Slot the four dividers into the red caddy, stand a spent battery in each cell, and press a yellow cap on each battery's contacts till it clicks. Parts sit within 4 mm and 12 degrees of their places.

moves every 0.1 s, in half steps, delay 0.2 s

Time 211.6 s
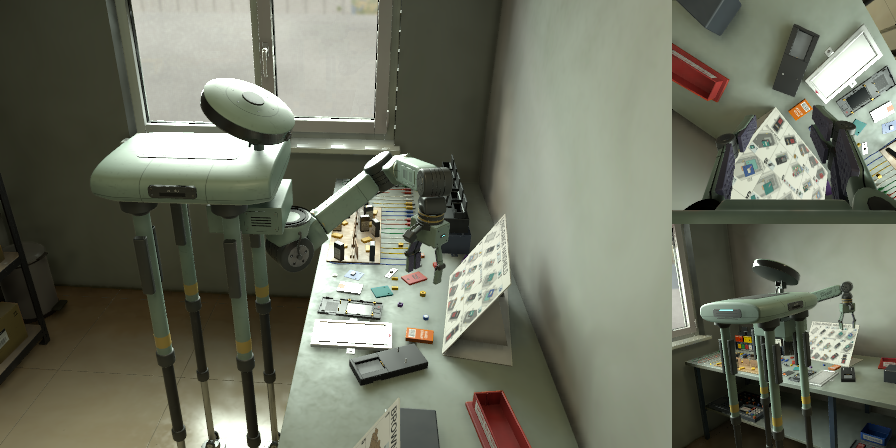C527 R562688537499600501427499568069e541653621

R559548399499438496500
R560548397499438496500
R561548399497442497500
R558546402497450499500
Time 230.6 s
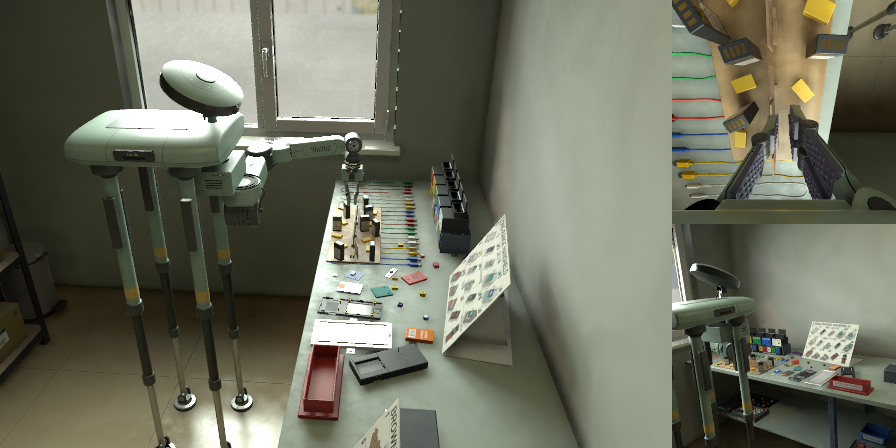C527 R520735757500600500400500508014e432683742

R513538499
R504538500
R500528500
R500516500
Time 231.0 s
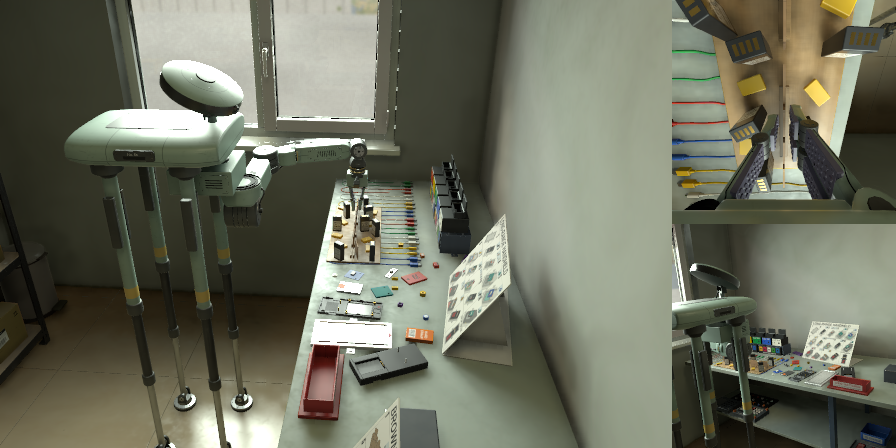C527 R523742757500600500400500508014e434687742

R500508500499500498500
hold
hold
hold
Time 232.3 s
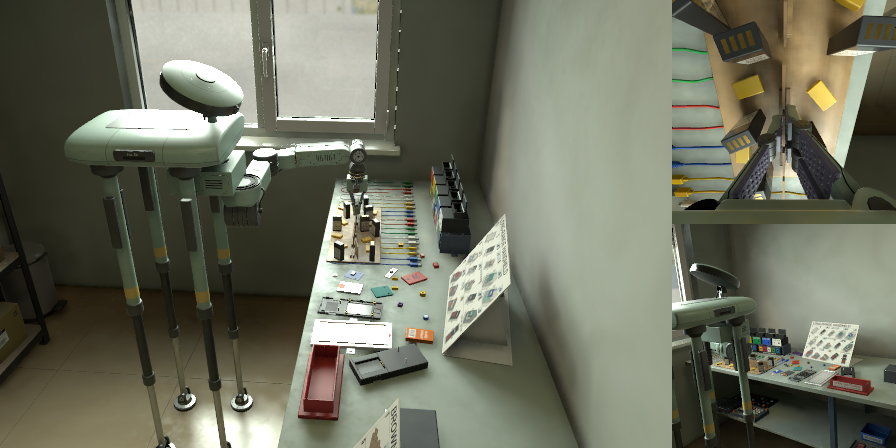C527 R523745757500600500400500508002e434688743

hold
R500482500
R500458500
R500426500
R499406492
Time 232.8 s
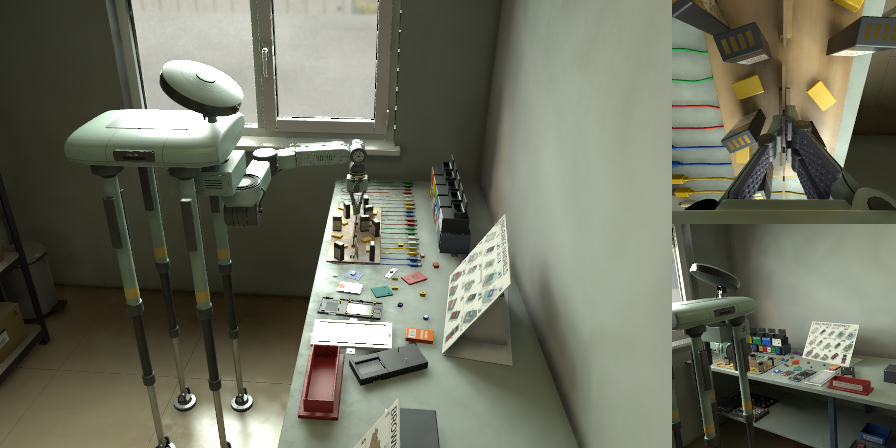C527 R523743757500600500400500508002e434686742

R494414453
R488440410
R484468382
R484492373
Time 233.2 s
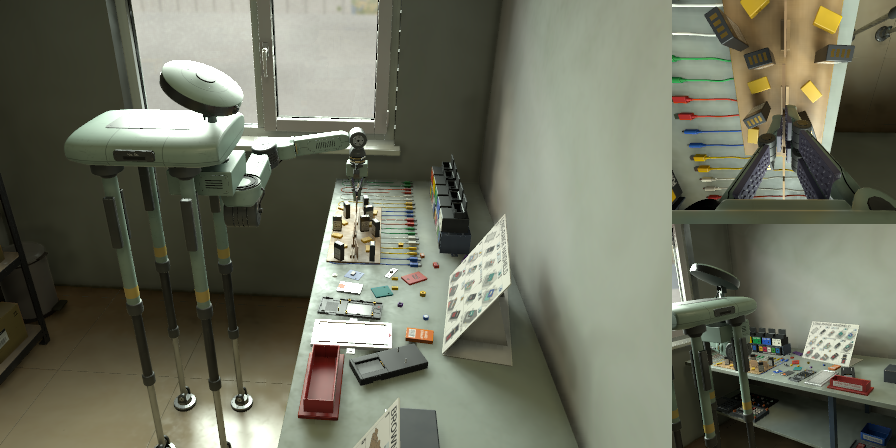C527 R523725750501600500400501508002e433677741

R485502368
R482504367
R483504369
R482502367
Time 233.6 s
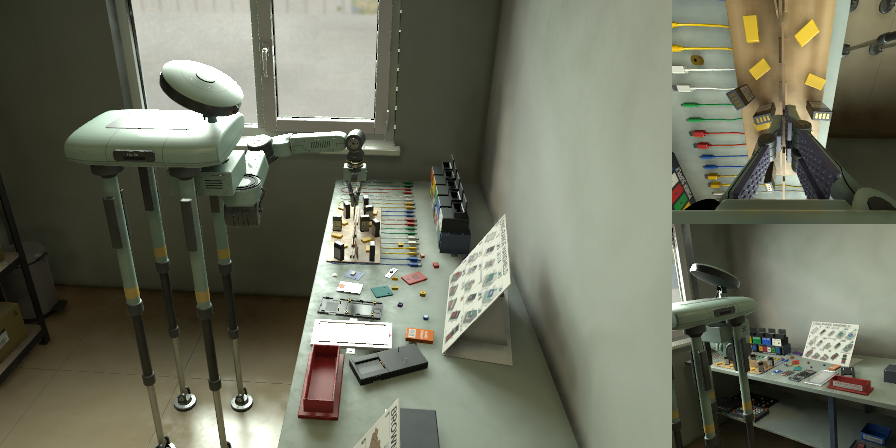C527 R519723723501600501400501508002e431674740

R482502367
R484502367
R484504367
R483504369
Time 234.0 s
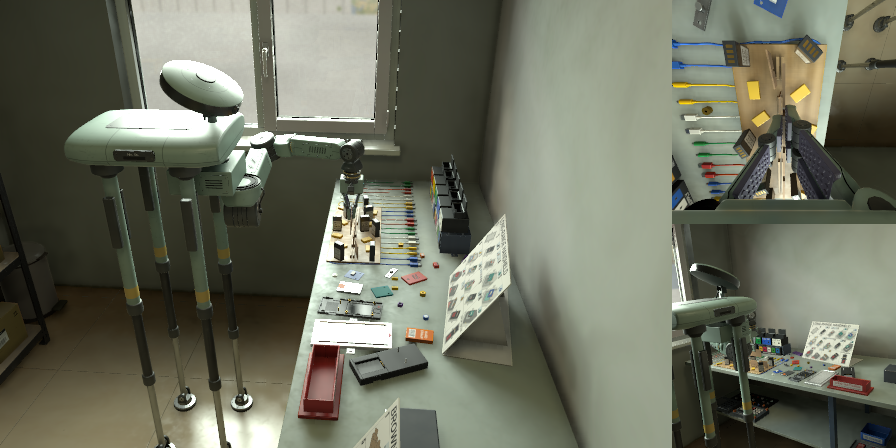C527 R515723695501600501400501508002e438670739

R481502365
R483502365498500501500
R483502363e602500460
R483502365e608504451
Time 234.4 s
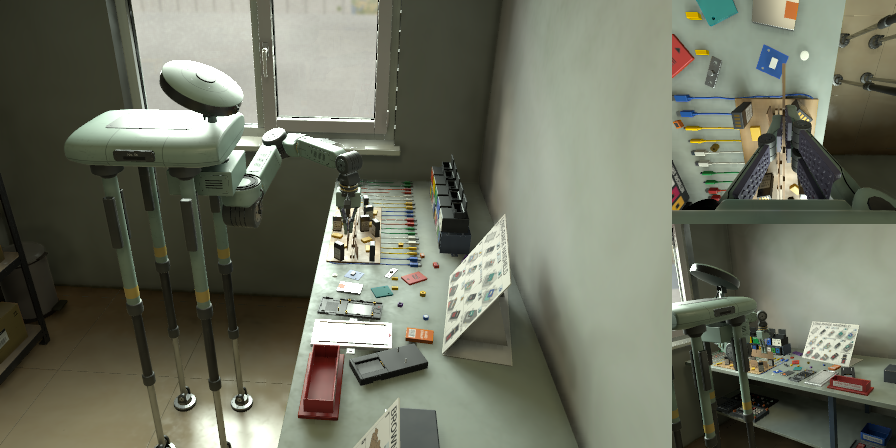C527 R512724663501600501400501508002e454664733

R483504369e612514441
R481502365e613508426
R482502367e603496412
R485502368e603508401
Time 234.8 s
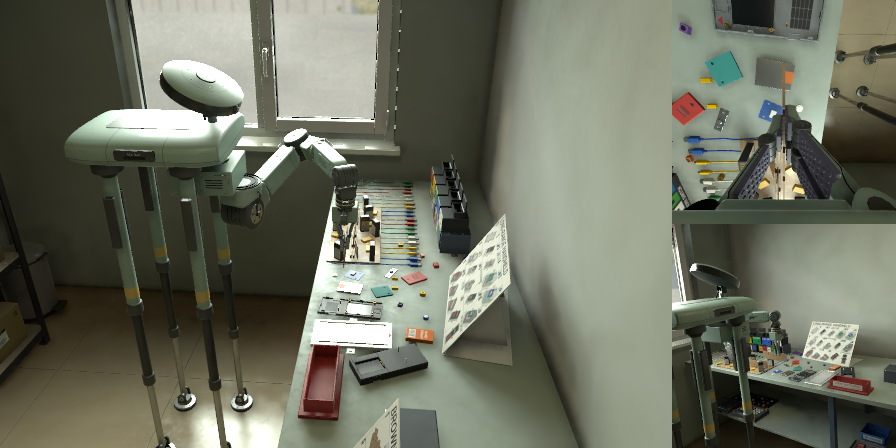C527 R508724638500600501400500508002e478666720

R483502369e596510394
R483502369e577494386
R482500367e564486378
R484500367e563514372
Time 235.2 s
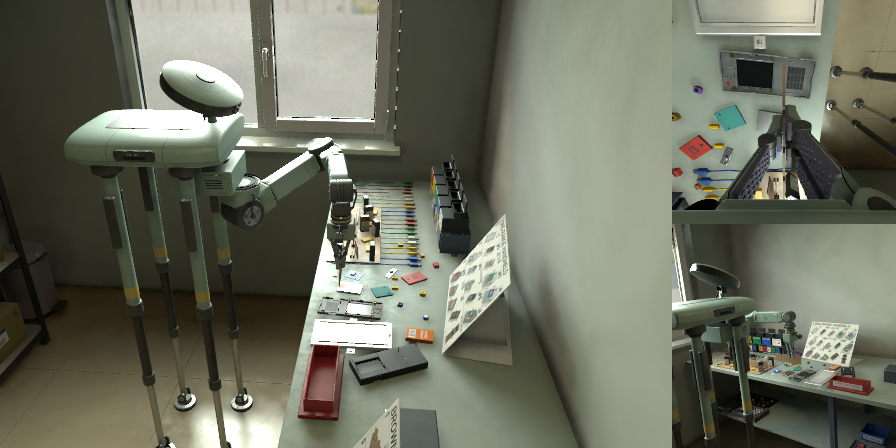C527 R505724610500600501400500508002e498665696

R485502368e554522369
R484504367e538510367
R485500368
R483500369
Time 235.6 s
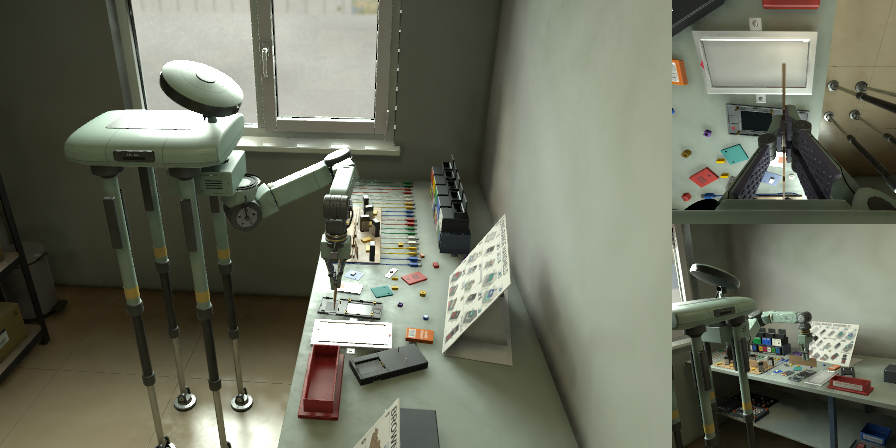C527 R501725582500600501400500508002e509667668

R485502370
R485502368
R485500370
R485500370
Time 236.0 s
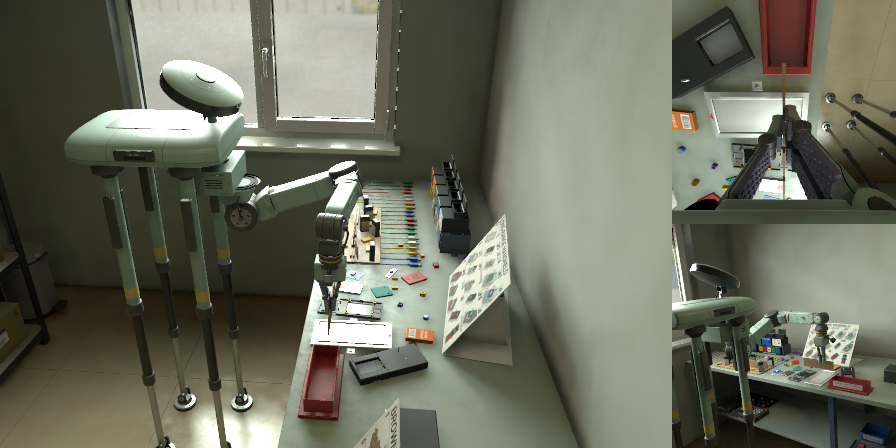C527 R498725553500600501400500508002e509667639

R487502374
R487504378
R491512400
R494518425497500499500
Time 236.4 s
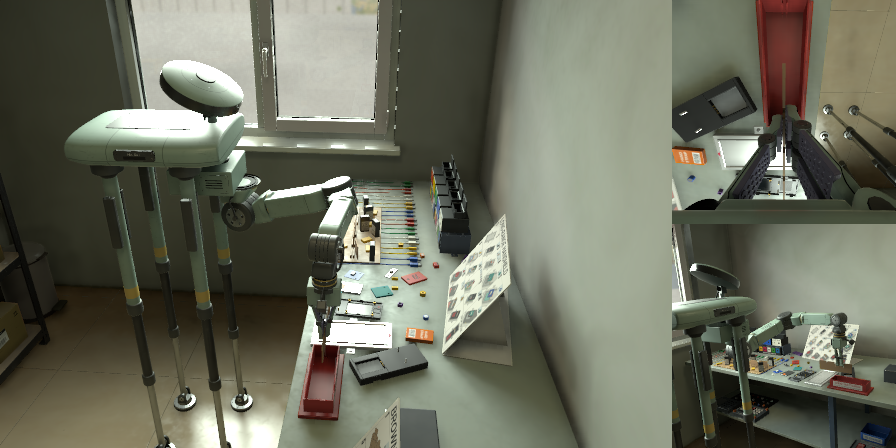C527 R494725526500600501400500508002e501670612

R500522457
R503522481
R503514497
hold
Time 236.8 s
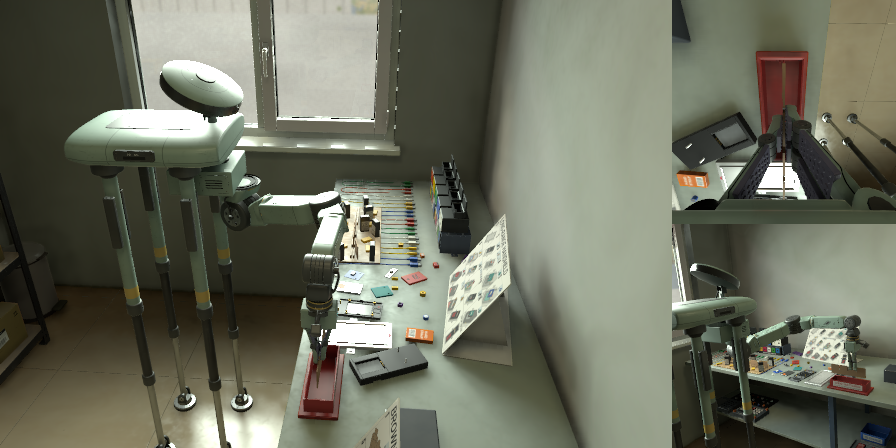C527 R492729512500600500400500508002e496674602

hold
hold
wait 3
R502504499502500499500
R504508499504500500500
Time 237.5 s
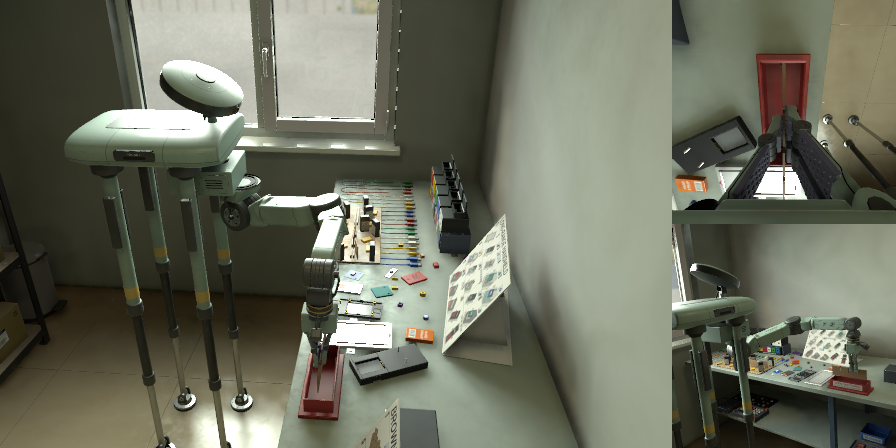C527 R492730512500600500400500508002e496674602

R502510499506500500500
R499510498508500499500
R500510500
R500510500504500499500
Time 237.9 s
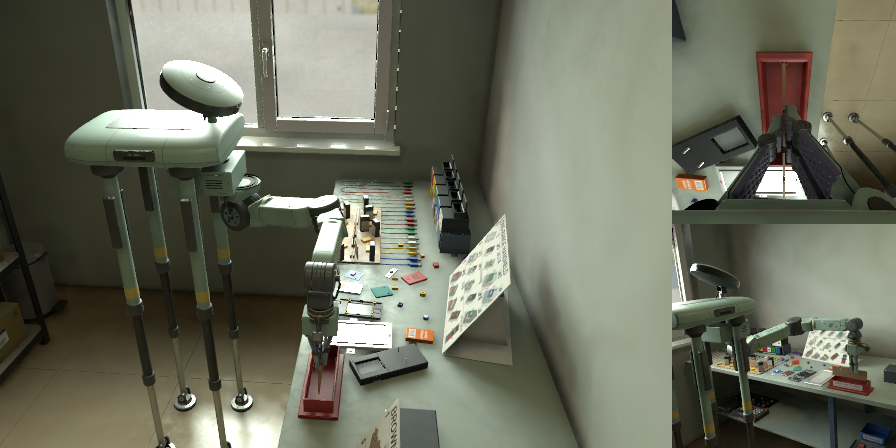C527 R493732512500600504400500508002e494675600

R500510500
R499510498
R501510497
R500508494
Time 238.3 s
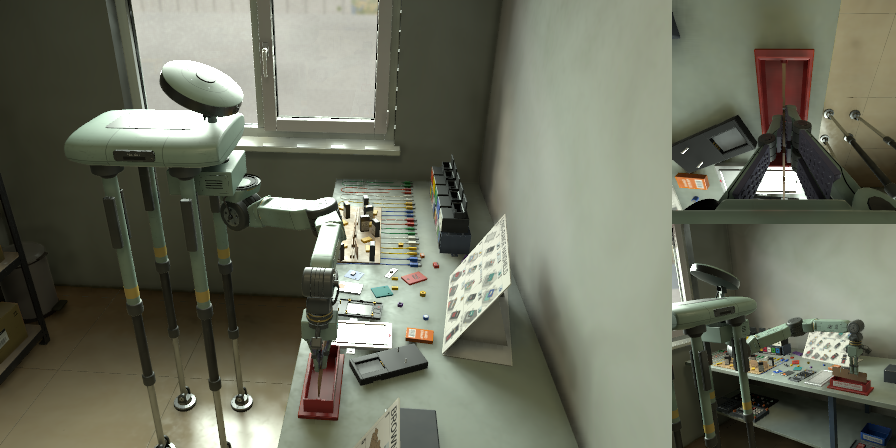C527 R493734512501600506400501508002e494676598

R499506492498500501500
R500504496496500501500
R501504502494500500500
R501506504492500501500
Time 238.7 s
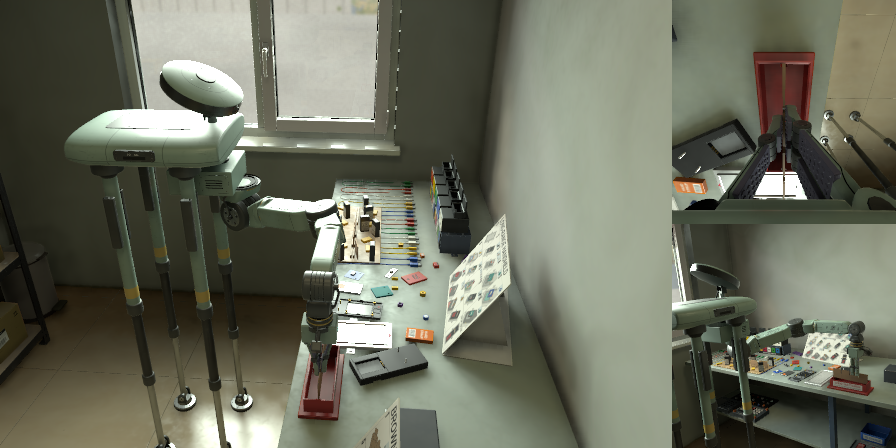C527 R493736511500600504400500508002e494677598

R500506504492500501500
R500508504
R501510504
R501512502
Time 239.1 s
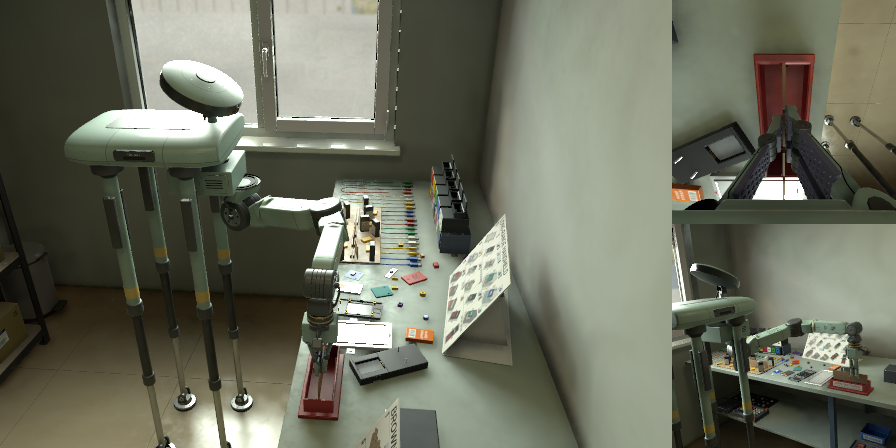C527 R493737511500600500400500508002e497677602

R501514504
R501514504
R501514504
R501516504
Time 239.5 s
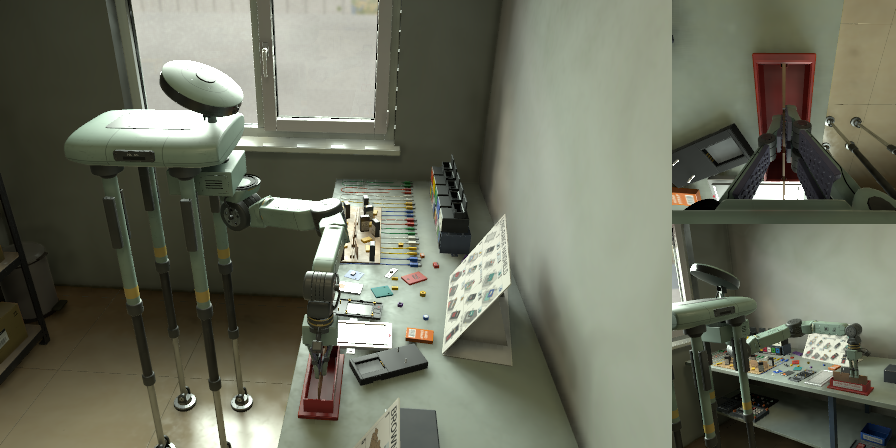C527 R493739511500600500400500508002e497678602

R501514504
R501514504
R501514504
R501514504
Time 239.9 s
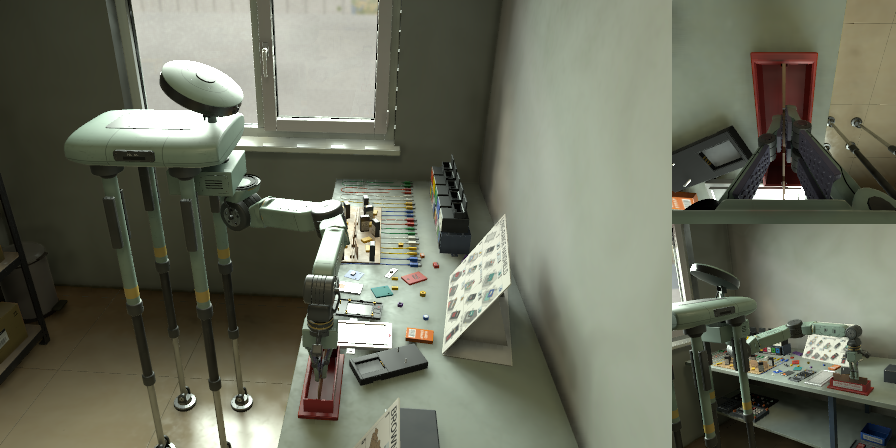C527 R493741511500600500400500508002e497679602

R501514504
R501516504
R501514504
R501510504
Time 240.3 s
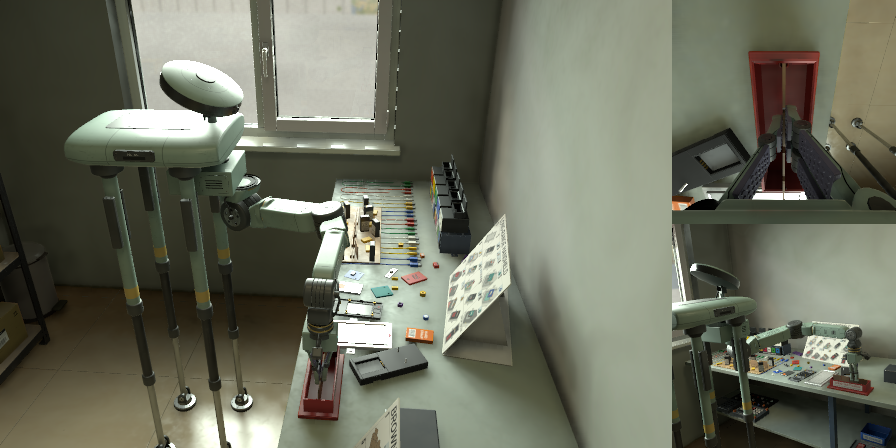C527 R493744511500600500400500508002e497681602

hold
hold
R500500500
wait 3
R500500500500500500510
R500500500500500500506
hold
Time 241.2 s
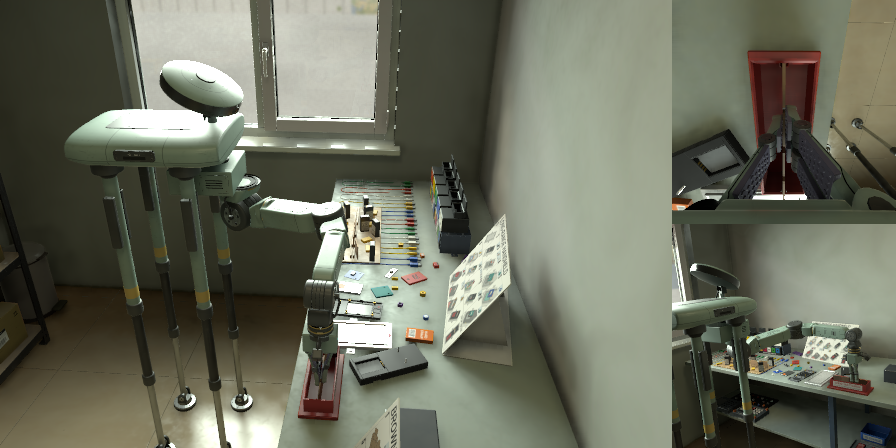C527 R493744511500600500400500508002e498681602

hold
hold
hold
hold
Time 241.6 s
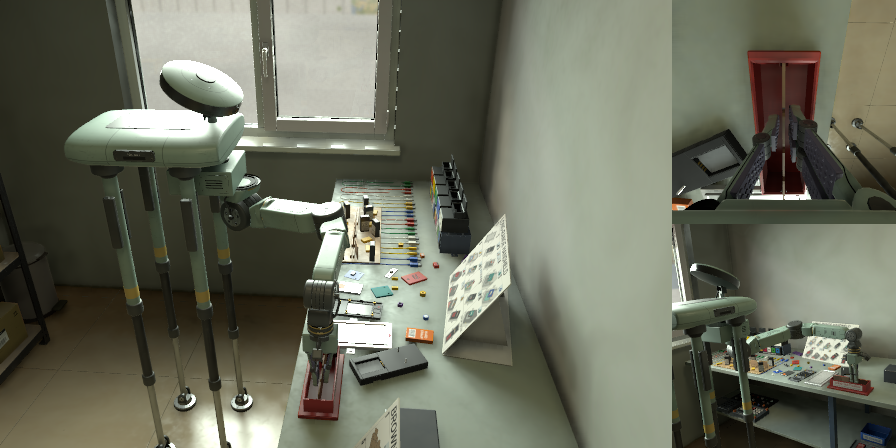C527 R493744511500600500400500508012e497681602

hold
hold
hold
hold
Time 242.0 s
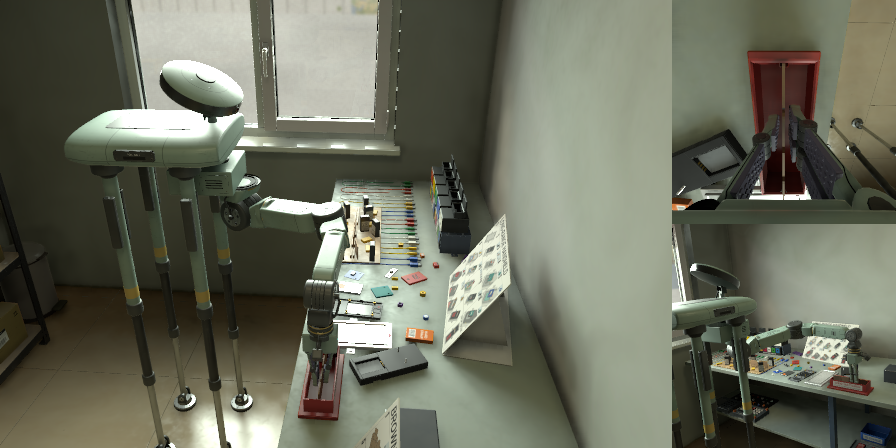C527 R493744511500600500400500508012e497681602

hold
R501484502
R502464506
R504440522
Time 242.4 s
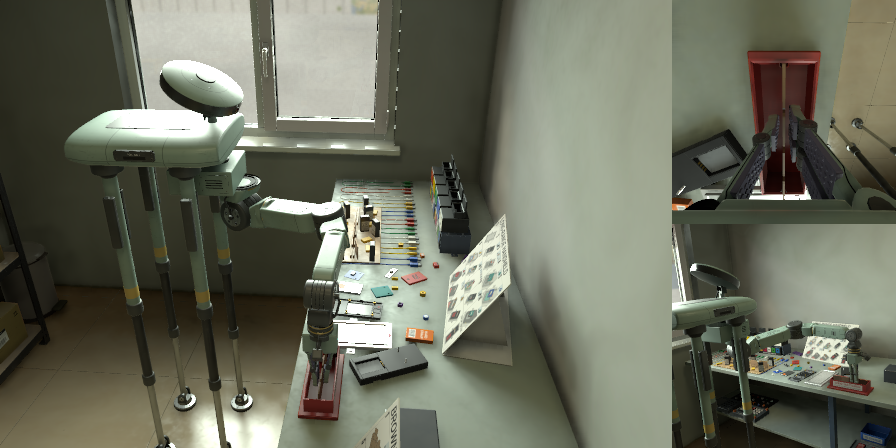C527 R493744511500600500400500508012e497680602

R506426543500500500503
R507444579
R512474611
R514494628
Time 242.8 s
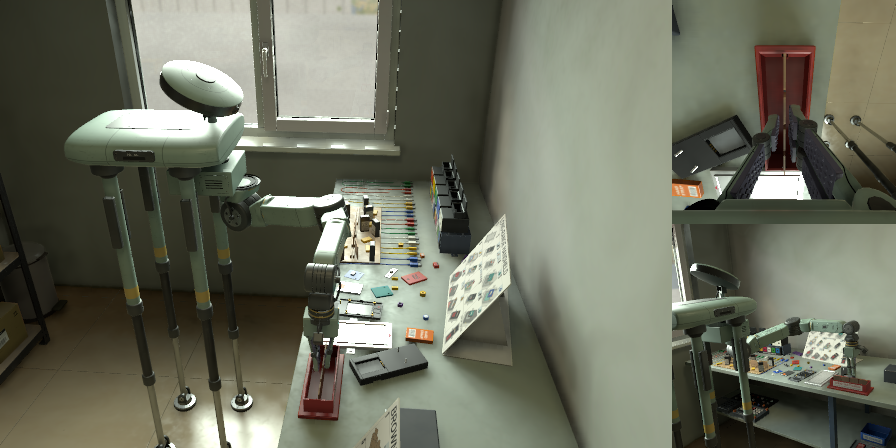C527 R494730521501600499400501508015e501672612

R513500632
R513500630
R513500630
R513502632
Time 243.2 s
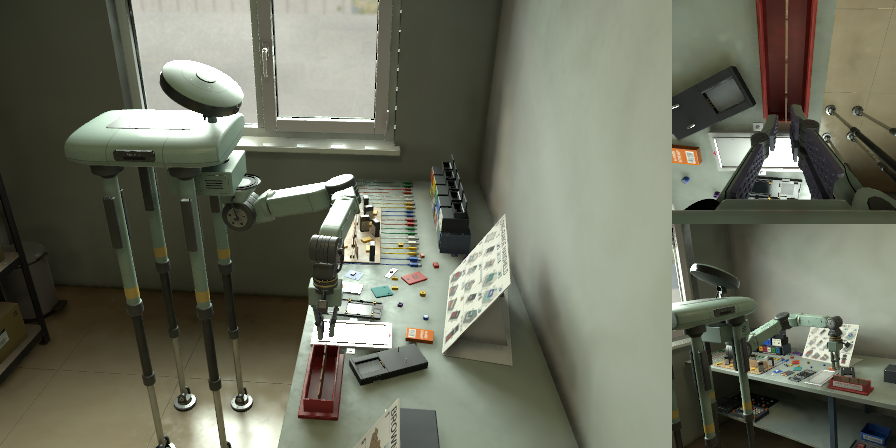C527 R496729545501600498400501508015e509668639

R513502630
R513500630
R513500630
R513502632503498503500
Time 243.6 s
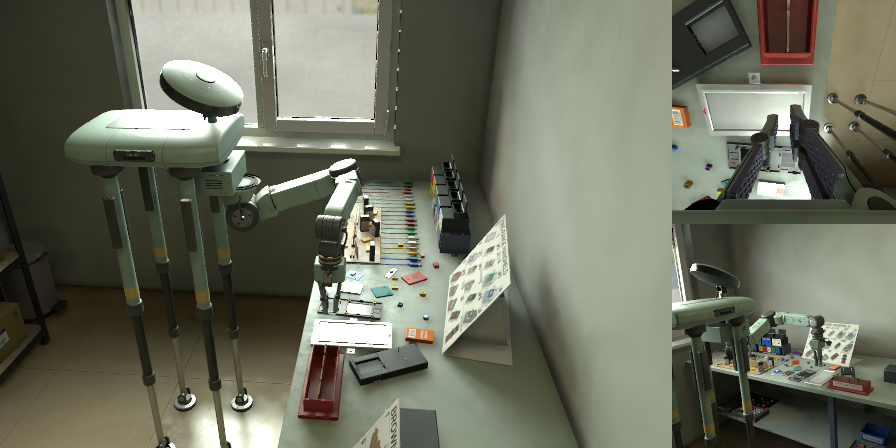C527 R499729573501600499400501508015e509667667

R514502628
R514500628503500501500
R513500630e439524623
R513500632
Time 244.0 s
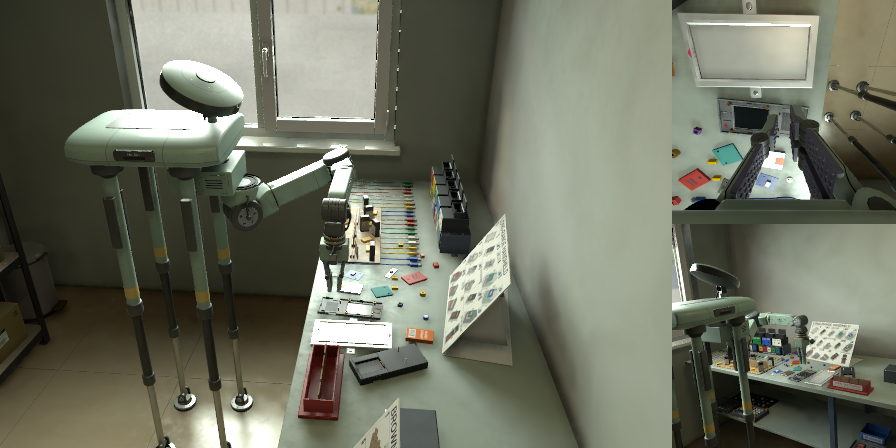C527 R502729601500600499400500507015e500669695

R515500630
R514500628
R514502628
R515502630
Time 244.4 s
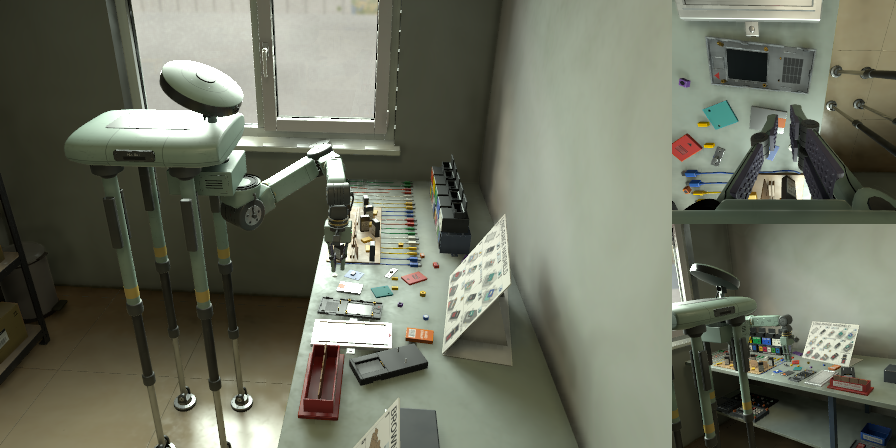C527 R504729629500600499400500508015e482676720

R513500630
R513500632e390520560
R515500630e389496546
R514500634502498499500e392498536
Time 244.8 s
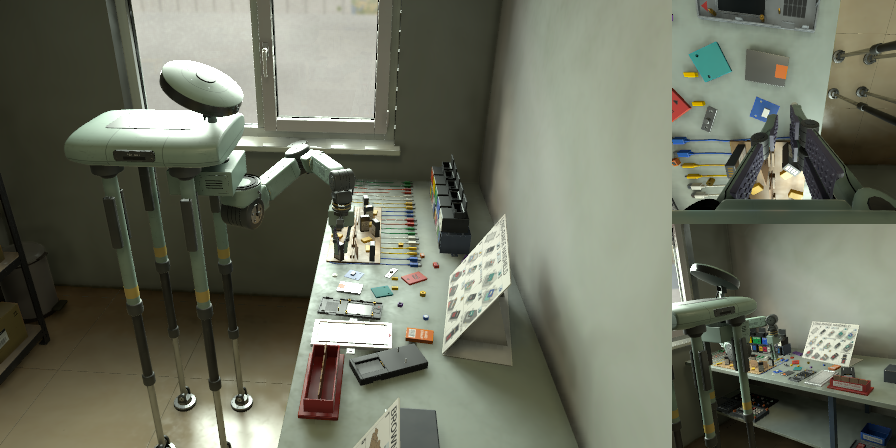C527 R507729656500600499400500508015e460682735

R513500632e406514528
R514500628e418492515
R516500627e428478507
R512500624
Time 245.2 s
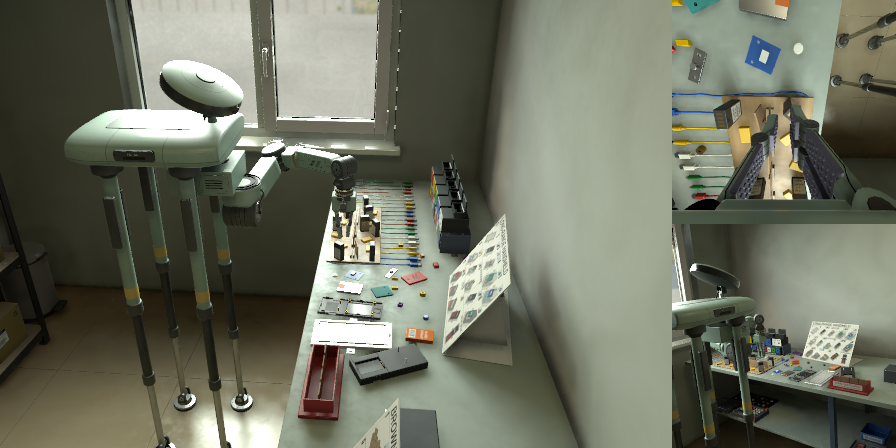C527 R510729688500600499400500507015e438682741

R512504618
R510516595
R507526568
R507530540
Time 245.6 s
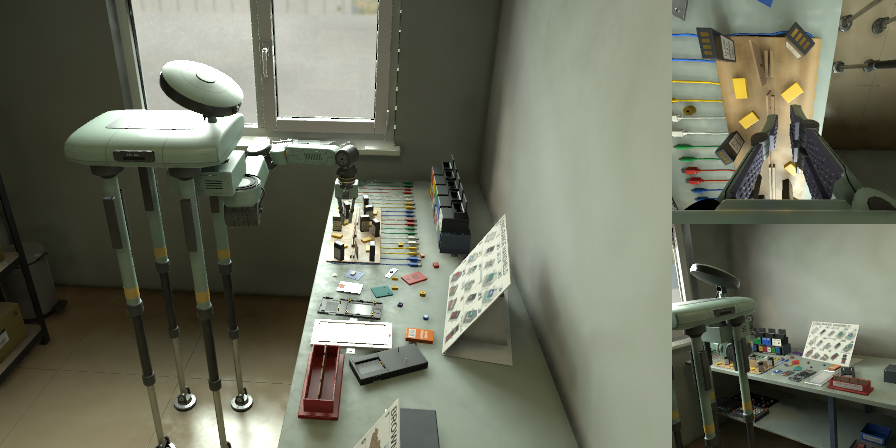C527 R512730712500600499400500507015e428683742

R504526516
R501514504
hold
hold
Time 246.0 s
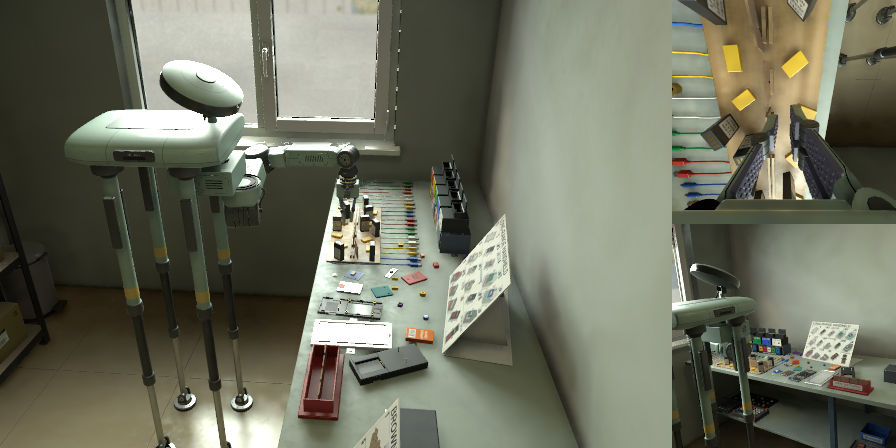C527 R513735717500600500400500507015e427686743

hold
hold
R518502491500514500500
R531506481500524500500
R533524480500520500500
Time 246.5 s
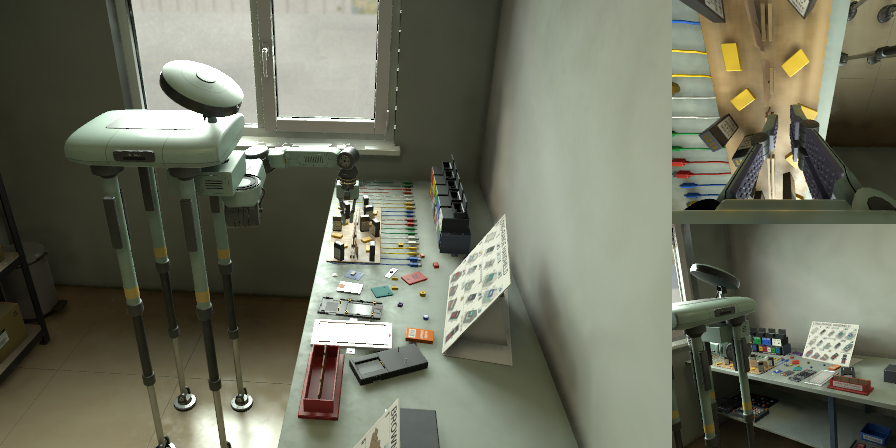C527 R513735717500600500400500508015e429686743

R525538486
R514538492500502500500
R504528499
R500514500500500500500
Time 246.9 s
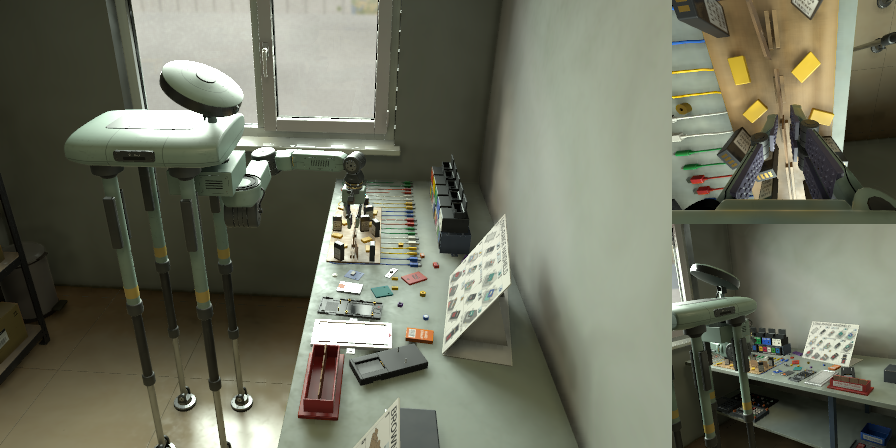C527 R520741714500600500402500520015e435689743

hold
hold
R500498500500500500485
hold
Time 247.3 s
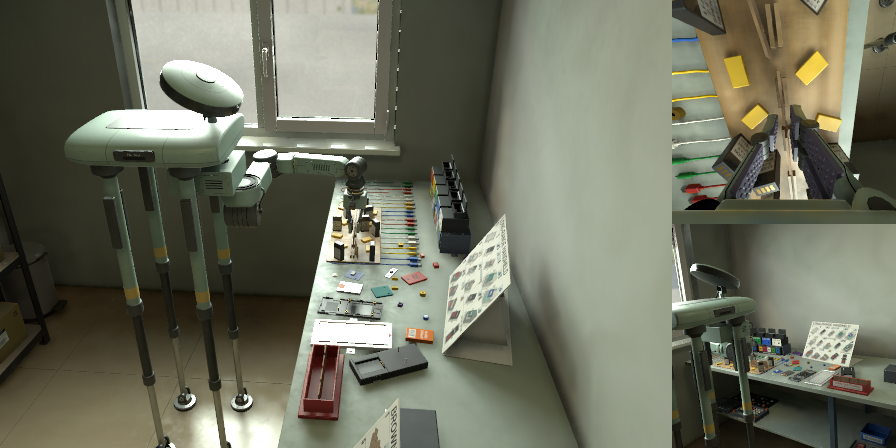C527 R520744714500600500402500520015e435690743

R500500500
hold
hold
hold
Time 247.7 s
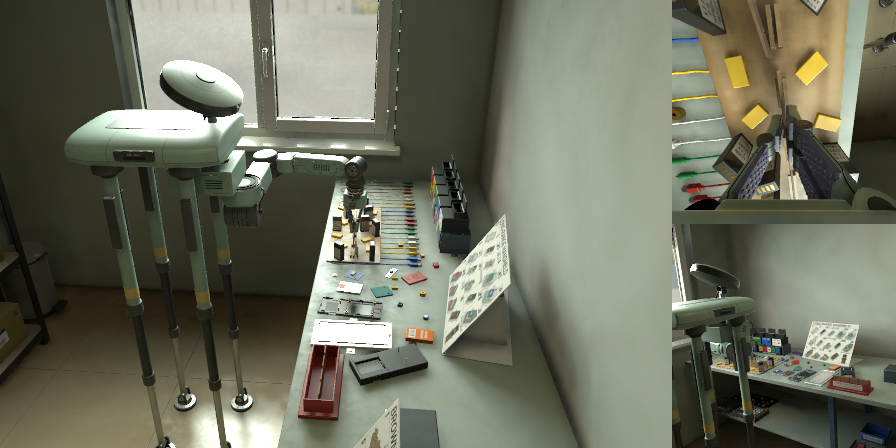C527 R520743714500600500402500520003e435690743

hold
hold
hold
hold
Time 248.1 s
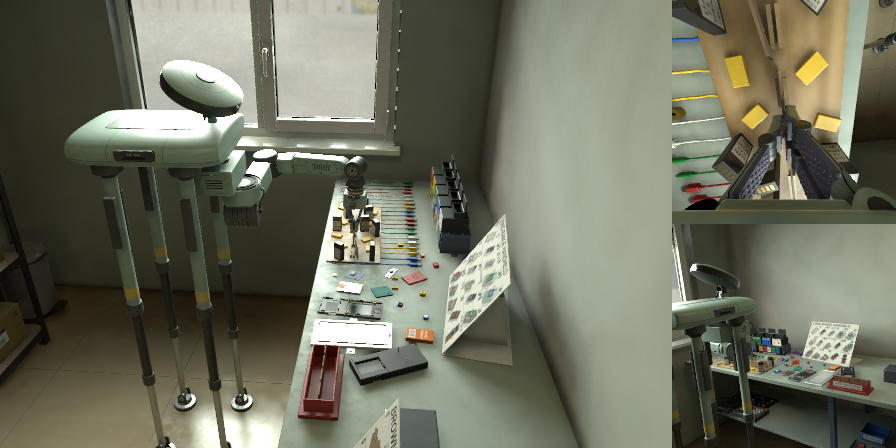C527 R520743714500600500402500519002e435690743

R500480500
R500456500
R500422500500504500500
R499402492
R495416450500510500500e509424486
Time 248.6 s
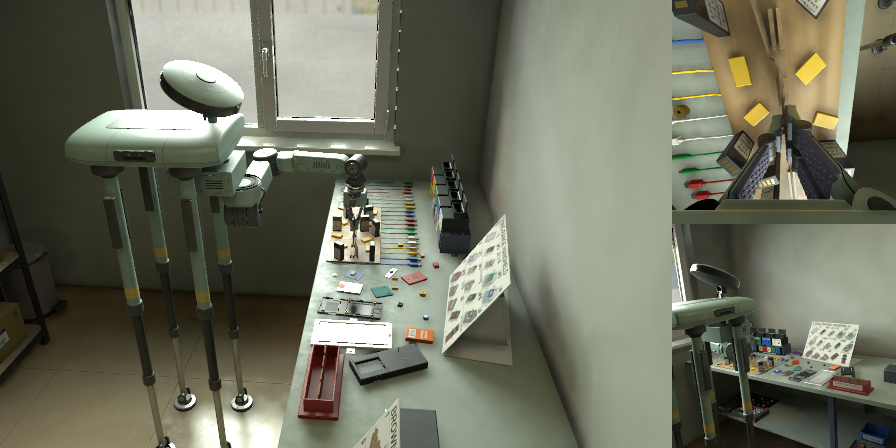C527 R520737714500600500402500519002e435685742

R491442407500516500500e521428481
R489472380500520500500e536458483
R487492368498522501500
R486502366498524501500
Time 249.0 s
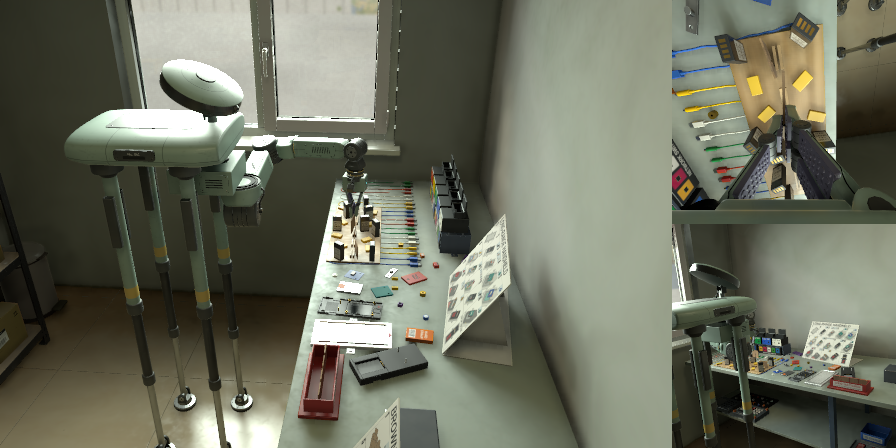C527 R518721700500600501404500528002e439672739

R486502366498524501500
R484502367498526501500
R486502366498530501500e593500463
R485502364498532501500e600502454
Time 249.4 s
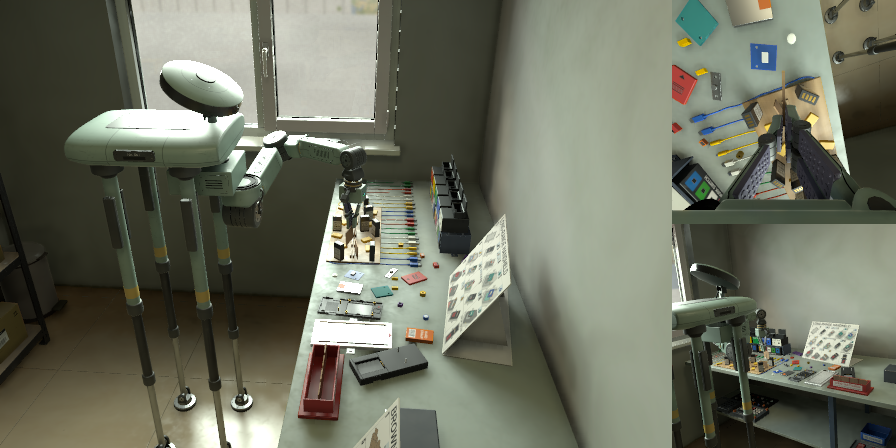C527 R516721672500600501411500545002e454669734

R487502363498532501500
R487502368498530501500
R487502368498532501500
R487502368497532499500
